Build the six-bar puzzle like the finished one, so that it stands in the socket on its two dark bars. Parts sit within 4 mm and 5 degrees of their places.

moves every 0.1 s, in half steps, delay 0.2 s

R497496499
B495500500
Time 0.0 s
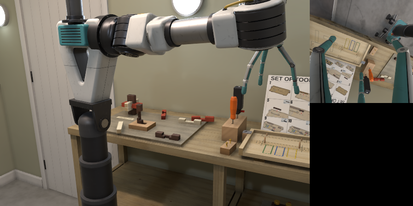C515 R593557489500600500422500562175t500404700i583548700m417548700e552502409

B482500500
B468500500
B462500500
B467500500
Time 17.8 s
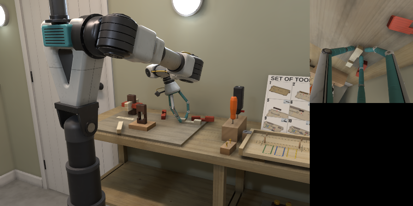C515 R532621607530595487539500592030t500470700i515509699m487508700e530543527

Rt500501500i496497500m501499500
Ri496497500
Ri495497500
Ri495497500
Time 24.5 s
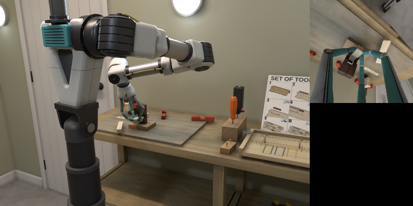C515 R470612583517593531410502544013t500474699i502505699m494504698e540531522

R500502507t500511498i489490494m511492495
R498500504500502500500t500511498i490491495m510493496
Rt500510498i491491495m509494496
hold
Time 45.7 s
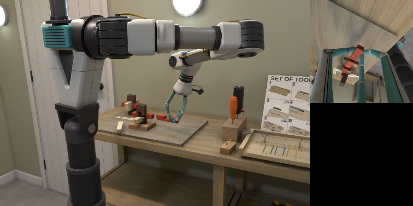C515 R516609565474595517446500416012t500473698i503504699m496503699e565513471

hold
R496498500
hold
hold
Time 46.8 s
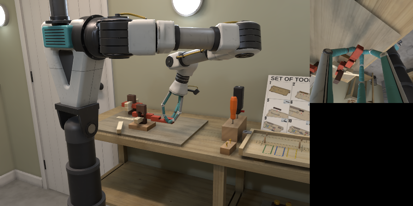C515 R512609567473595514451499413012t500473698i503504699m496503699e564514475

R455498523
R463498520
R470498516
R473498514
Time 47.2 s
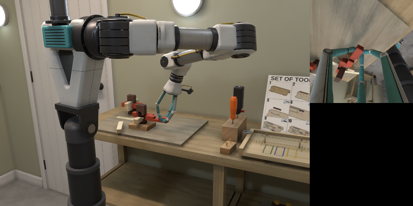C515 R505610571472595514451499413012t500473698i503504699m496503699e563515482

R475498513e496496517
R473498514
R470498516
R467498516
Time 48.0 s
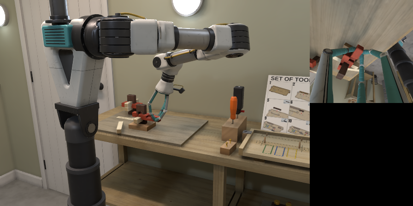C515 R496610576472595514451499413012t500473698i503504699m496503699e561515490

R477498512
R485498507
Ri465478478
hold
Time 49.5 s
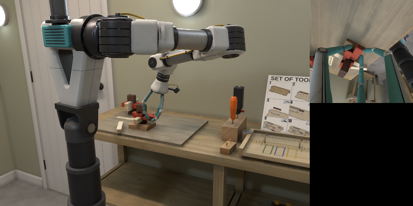C515 R492610579472595514451499413035t500459699i513508699m487507700e559516494

hold
hold
R505498492
R512498485
R523498472
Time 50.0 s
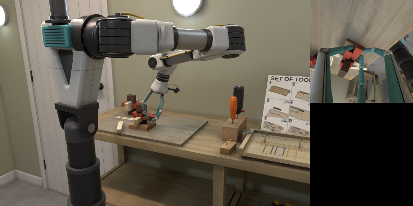C515 R492610578472595514451499413033t500462699i513508699m487507700e559516494

R527498464
R514496461
R494496464
R475496478
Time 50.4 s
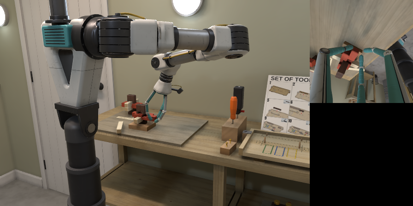C515 R496610573472595514451499413033t500462699i513508699m487507700e561516487

R468498494e496498512
R465498508
R467498515
R469498514
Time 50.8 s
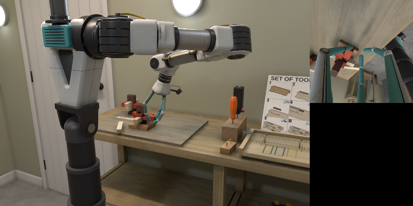C515 R492609571472595514451499413033t500462699i513508699m487507700e561516488

R475498513
hold
R490498504
hold
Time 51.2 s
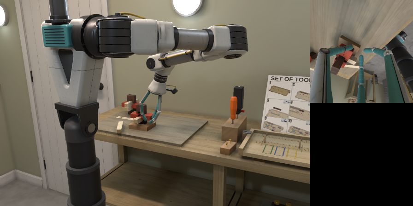C515 R488609573472595514451499413033t500462699i513508699m487507700e560516492

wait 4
R502494496
R507490493
R516474488499502498500
R516460483499506498500
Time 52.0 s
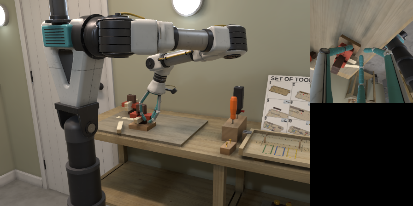C515 R488609573472595514451499413033t500462699i513508699m487507700e560516491

R493446485499522498500
R460444489499538498500
R415458499498560497500
R380478508497576495500
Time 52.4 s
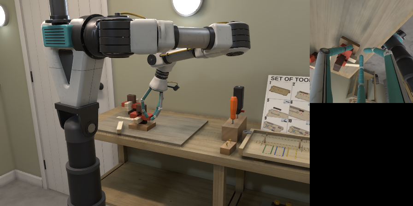C515 R490603571474595516445499417033t500462699i513508699m487507700e561513488

R357504513494588494500
R348524516495592496500
R352540516496590498500
R364552516496584498500
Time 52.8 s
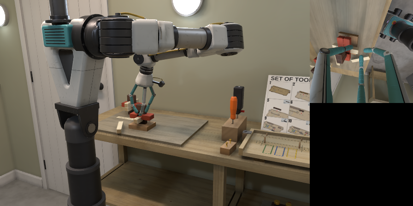C515 R472600572485596522415499447033t500462699i513508699m487507700e553518507

R392548512497568499500
R421540509497550499500
R455522504500528500500
hold
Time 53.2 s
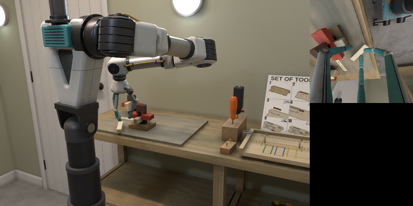C515 R452608575497597524401500489033t500462699i513508699m487507700e537531525

hold
R499500498
hold
hold
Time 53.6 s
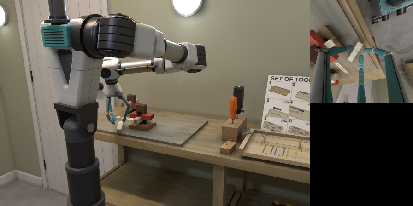C515 R448610576499597524400500498033t500462699i513508699m487507700e534533527

hold
hold
R497512502500502500500
R498528504e496506500
R498544504499502498500e494518499
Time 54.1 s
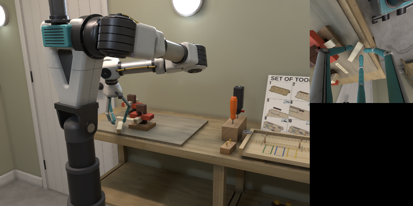C515 R448611576499597524400500498033t500462699i513508699m487507700e534533527

R498552504
R497548502
R497540502
R496522500
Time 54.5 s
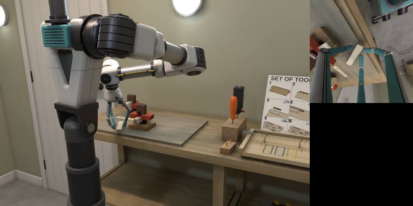C515 R448619576500597523400500499033t500462699i513508699m487507700e533537527

hold
R497502499
hold
hold
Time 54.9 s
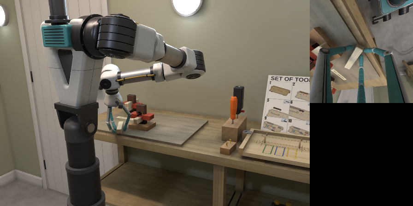C515 R448622576500597524400500499033t500462699i513508699m487507700e532539527

R497498499
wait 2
Rt500505500i497498500m505498500
hold
Rt500505500i497498501m505497500
Rt500505500i497498501m505497500
Rt500505500i496498500m505497500
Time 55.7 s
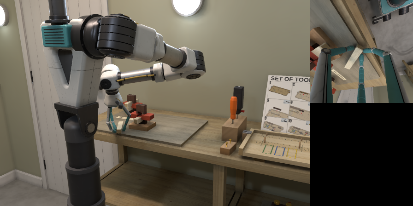C515 R448622576500597524400500499024t500467700i510506699m492505700e532539527

Rt500505500i495497500m505497500
Rt500499500i495497500m500499500
Rt500502500i498499499m502498499
Rt500514496i486492493m516490492
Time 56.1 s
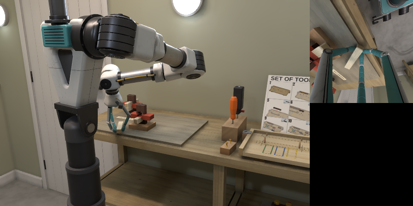C515 R448622576500597524400500499017t500470700i506504701m495504701e532539527

Rt500526492i474485485m529483484
R497494499t500532489i464479478m537478477
R497486499i465479478
R495468496502502499500
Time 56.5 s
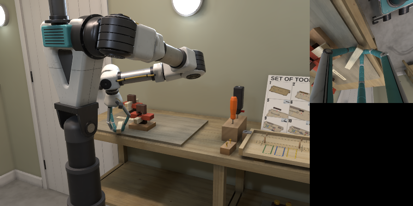C515 R448621576500597524400500499012t500473698i504504699m497504699e532539527

R494450490502506499500
R490436469503520501500
R491430447504536500500
R506436426506556499500
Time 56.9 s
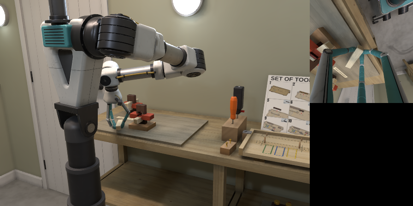C515 R448615575501597524400500503012t500473698i504504699m497504699e533536527

R525444423508568498500
R547460443507566496500
R557474470505554497500
R547490497503534498500
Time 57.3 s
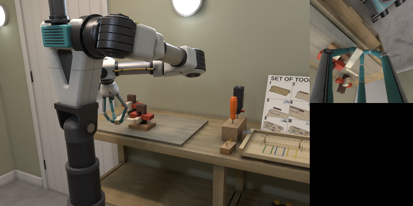C515 R452605563510596526407500536012t500473698i504504699m497504699e534538526

R530500507502518499500
R514504510
hold
hold
